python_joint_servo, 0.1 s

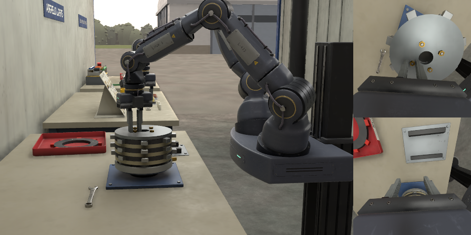R joints 8 26 4 90 -24 64 -85, 490 -298 1041, 0 0 -100, -100 0 0, 62. L joints -40 54 -21 75 -1 62 136, 518 -20 1000, 0 0 -100, -94 -33 0, 19. Torso joints 571. Base. Camera 516 1374 1289, -10 -98 -18, -100 10 0
right.servo_j([0.148, 0.455, 0.071, 1.567, -0.420, 1.123, -1.477])
right.gripper.move(0.062)
left.servo_j([-0.701, 0.940, -0.369, 1.307, -0.017, 1.086, 2.368])
left.gripper.move(0.019)
torso.move(0.571)
base.move(0.000, 0.000, 0.000)

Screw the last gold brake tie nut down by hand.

left.servo_j([-0.729, 0.948, -0.416, 1.309, 0.024, 1.081, 2.534])
left.gripper.move(0.009)
